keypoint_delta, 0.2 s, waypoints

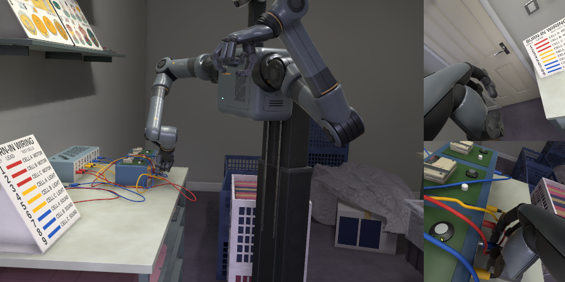R -218 455 1882, -32 95 -3, 23 11 97, 0, tips 16 34 108, 25 55 110, 6 45 63, -14 43 56. L 46 10 1079, -19 98 -7, 92 20 35, 10, tips 18 -28 107, 26 -65 109, 6 -44 75, -13 -40 67. Base. Camera 1307, 1 16 99, 100 -4 0

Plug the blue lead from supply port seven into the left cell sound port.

R494500499499499496501500505t503512495i499489493m500500500r500500500 L500500500503501502495499498t500500499i500499500m500500500r500499500 B500500500
